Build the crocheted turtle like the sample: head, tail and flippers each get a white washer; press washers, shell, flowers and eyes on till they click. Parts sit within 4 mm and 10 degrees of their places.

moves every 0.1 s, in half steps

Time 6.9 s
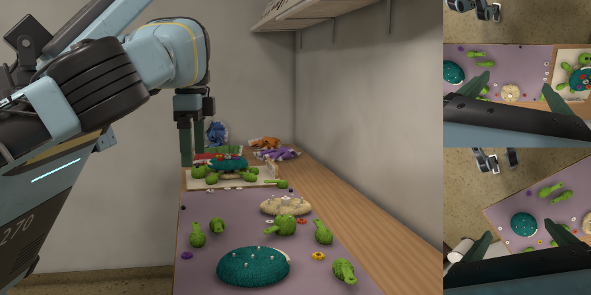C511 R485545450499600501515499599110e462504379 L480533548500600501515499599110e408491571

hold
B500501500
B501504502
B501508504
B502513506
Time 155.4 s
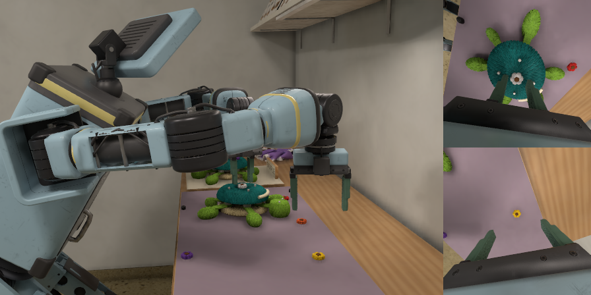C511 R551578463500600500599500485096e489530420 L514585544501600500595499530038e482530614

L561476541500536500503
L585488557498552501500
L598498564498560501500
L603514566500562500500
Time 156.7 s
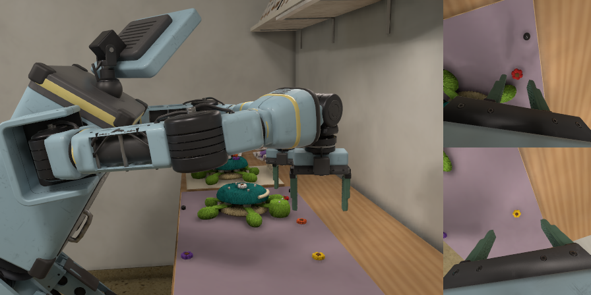C511 R551578463500600500599500485096e489530420 L548599566500600500592500460044e485540610

L500510500
L500520500
L500532500
L500536500
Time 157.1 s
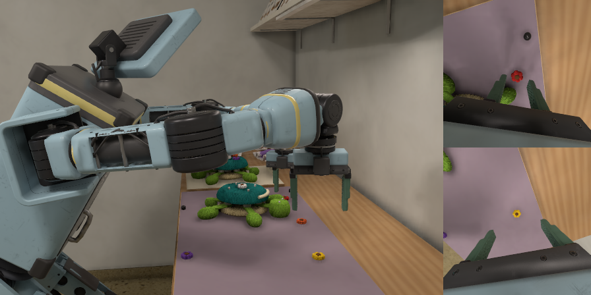C511 R551578463500600500599500485096e489530420 L548602566500600500592500460044e485542610

L500530500
L500518500500500500460
L500508500500500500460
L500502500500500500462
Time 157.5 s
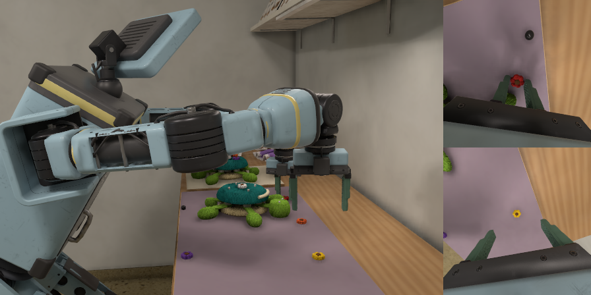C511 R551578463500600500599500485096e489530420 L548607566500600500592500460029e485545609

hold
L500498500
L500486500
L500470500
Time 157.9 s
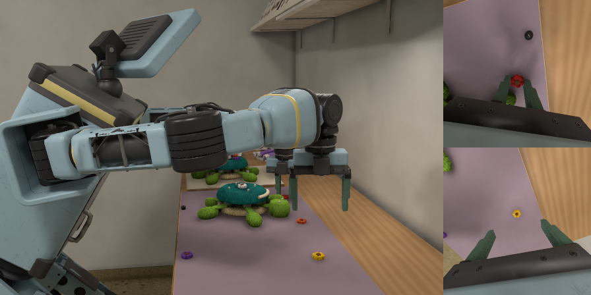C511 R551578463500600500599500485096e489530420 L548605566500600500592500460029e485544610

L500442500
L496418497500502500500e497452504
L482402487500518500500
L464406473500536500500
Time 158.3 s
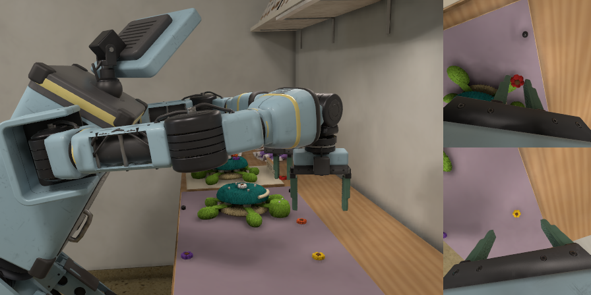C511 R551578463500600500599500485096e489530420 L546587564501600500588499452029e484535611

L446434460500554500500
L435464452501568502500
L430488446501574502500e496492506
L430498446498574501500e499492503
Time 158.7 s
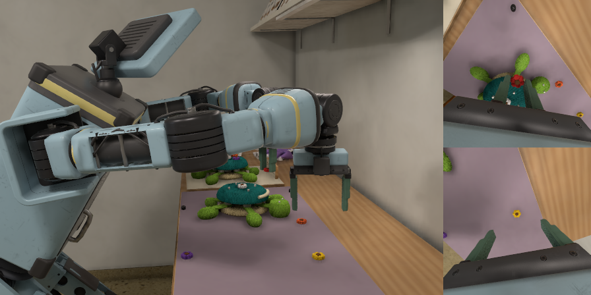C511 R551578463500600500599500485096e489530420 L532580553501600500553500415029e483531613

L435502452498568501500
L445506458500558500500
L461508468500540500500
L477510481501524502500
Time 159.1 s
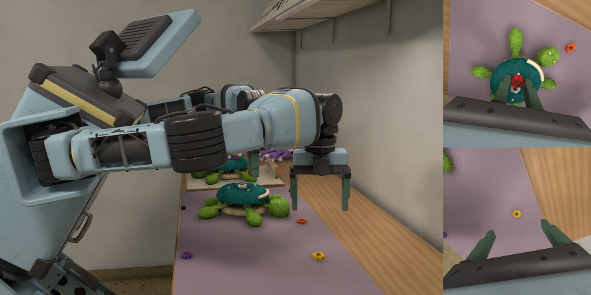C511 R551578463500600500599500485096e489530420 L521581546501600500518500402029e483531613

L489506492498512501500
L496502497498504501500
hold
hold
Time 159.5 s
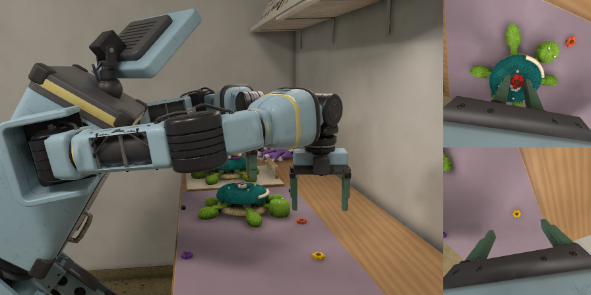C511 R551578463500600500599500485096e489530420 L520582545500600500514500401029e483532613

L508508503
L513518504
L511524503
L507526501
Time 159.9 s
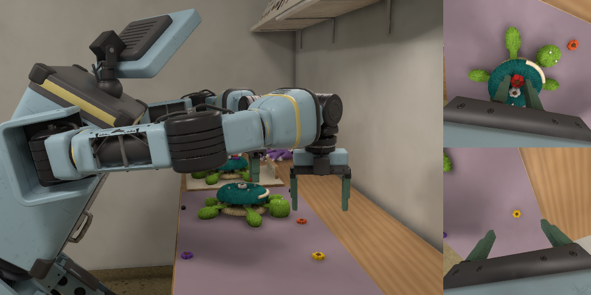C511 R551578463500600500599500485096e489530420 L522586545500600500515500401029e483534612

L503524501
L501518502
L501514502
L500514500
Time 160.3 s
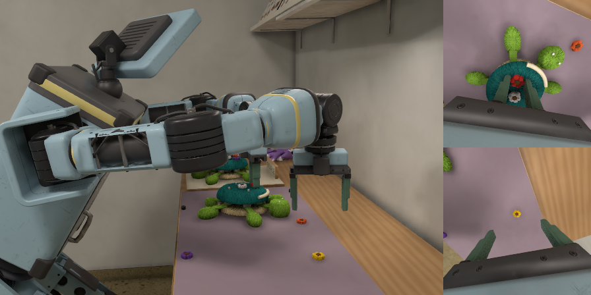C511 R551578463500600500599500485096e489530420 L522589546500600500515500401029e483536613

hold
hold
L500502500500500500500e501492497
L500494500
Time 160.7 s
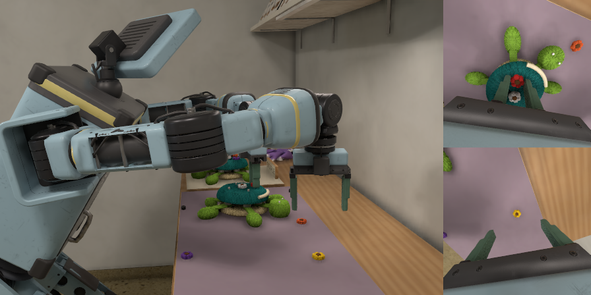C511 R551578463500600500599500485096e489530420 L522589546500600500515500401029e483536612

L500492500
hold
hold
hold
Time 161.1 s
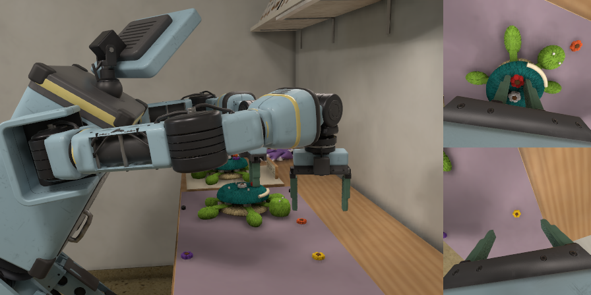C511 R551578463500600500599500485096e489530420 L522588546500600500515500401029e483535613

R497508499500500500460 L500500500
R496520497500500500460 L500502500
R498542496500500500460 L500502500
R499560498500500500471 L499504498500500500510
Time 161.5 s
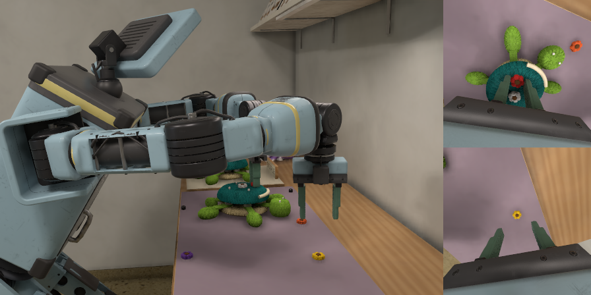C511 R551585463500600500599500485052e488532419 L523588546500600500515500401029e483535613

R497568499
R497564499 L498500501
R500548500 L500488500
R500530500500500500500 L500472500
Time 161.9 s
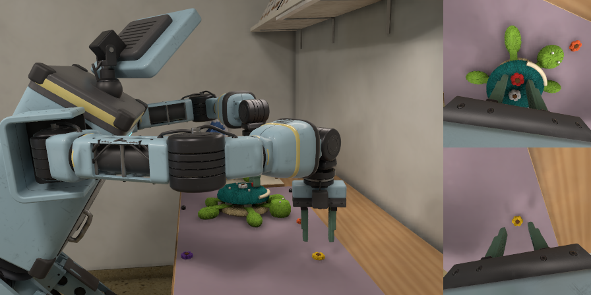C511 R551597463500600500599500485044e489538418 L522587545500600500515500401039e483535613

R500514500 L500446500
L502422504
Re500502500 L506408517500494500500e492452502
L515408537500484500500e488452511
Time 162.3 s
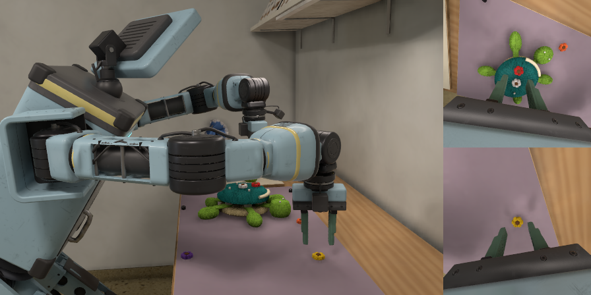C511 R551598463500600500599500485044e489539418 L524570548501600500518500402039e482527612

L527430570500472500500e482464527
L539460594500464500500e480484540
L543484606500458500500e478496545
L544494608500458500500e482498539
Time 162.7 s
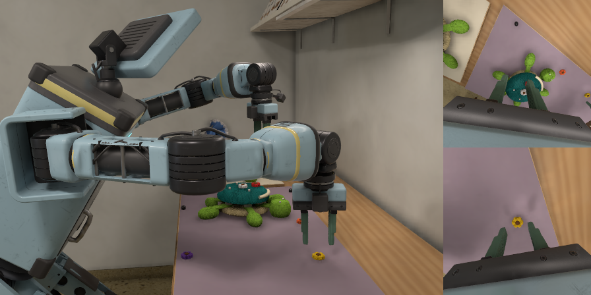C511 R551598463500600500599500485044e489539418 L532562568501600500545500411039e478523620

L547498609501458502500e480504535
L547500609500456500500e485504528
L545502610500456500500e489504522
L544500608500458500500e493502513
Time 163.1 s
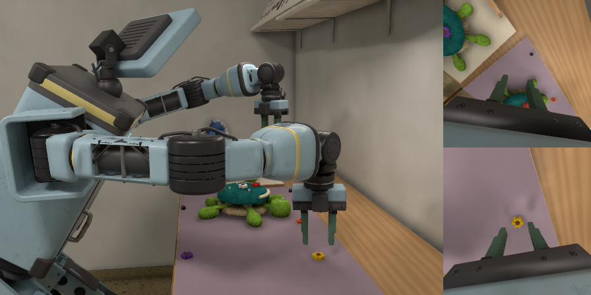C511 R551598463500600500599500485044e489539418 L542562592500600499571500430039e475524626

L546500607502458499500e499502503
L545504605502458499500e504500494
L539510594500464500500
L534512579502470499500
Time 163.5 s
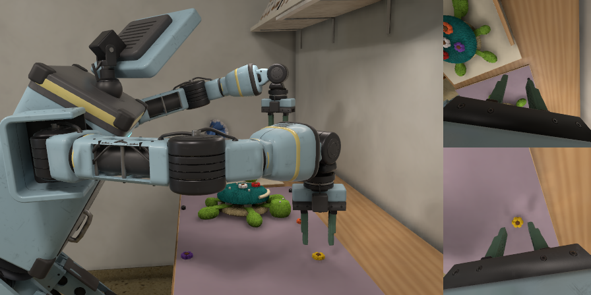C511 R551598463500600500599500485044e489539418 L551563614500600499588500453039e475524625

L524514551502478499500
L514518527502488499500
L505512511
hold
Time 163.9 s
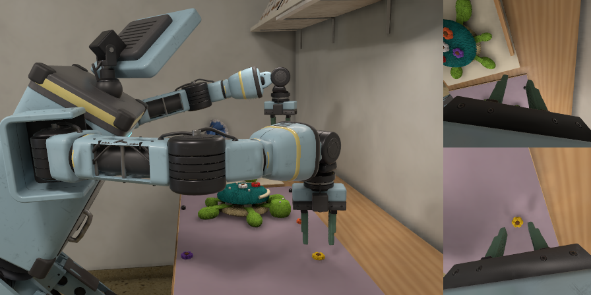C511 R551598463500600500599500485044e489539418 L553566620500600500592500460039e477525623

hold
hold
R500510500
R500520500
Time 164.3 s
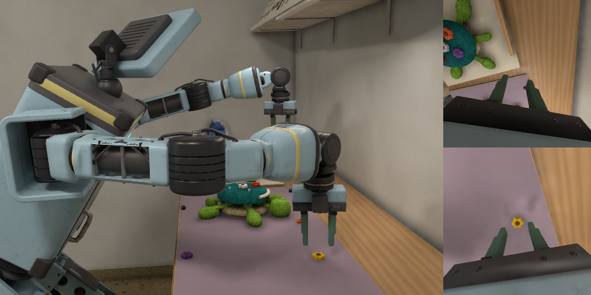C511 R551599463500600500599500485044e489540418 L553566620500600500592500460039e477525623

R502530499
R502534499
R500528500
R500518500500500500460
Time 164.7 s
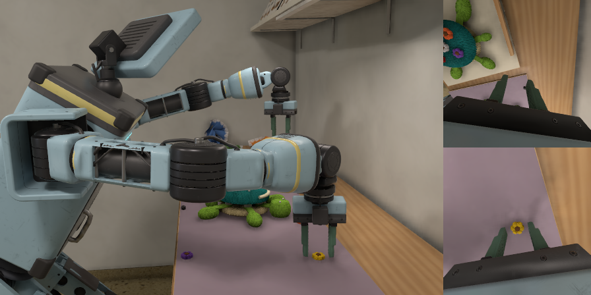C511 R551605463500600500599500485044e489543418 L553566620500600500592500460039e477525623

R500508500500500500460
R500502500500500500460
hold
hold
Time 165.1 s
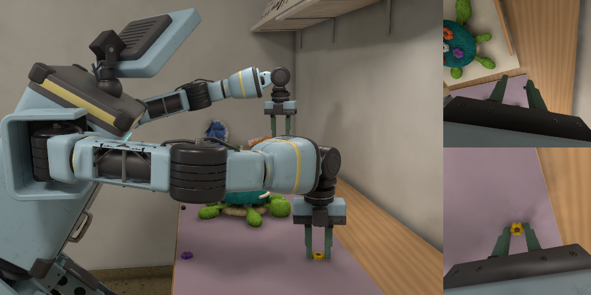C511 R551606463500600500599500485029e489543419 L553566620500600500592500460039e477525623

R500488500
R500472500
R500446500
R498424501
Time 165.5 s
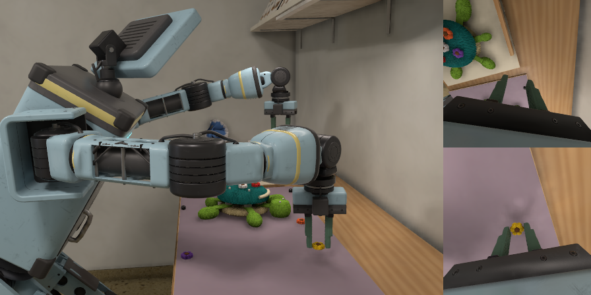C511 R551597463500600500599500485029e489541418 L553566620500600500592500460039e477525623

R496406509500496500500
R489400523498490501500
R475416553498480501500e506454521
R461442583501468502500 L501500502
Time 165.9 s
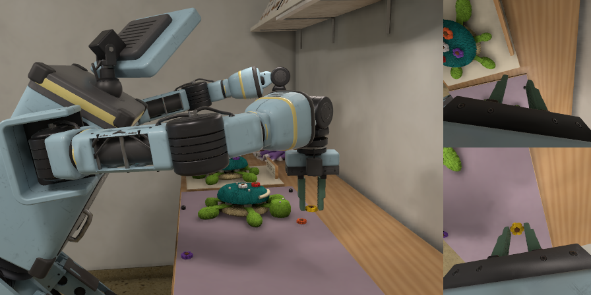C511 R547578471500600500600500496029e489531420 L553565620500600500592500460039e477525623

R453470598500462500500
R452488603500460500500
R451496606501458502500
R449500607501458502500 L500500500
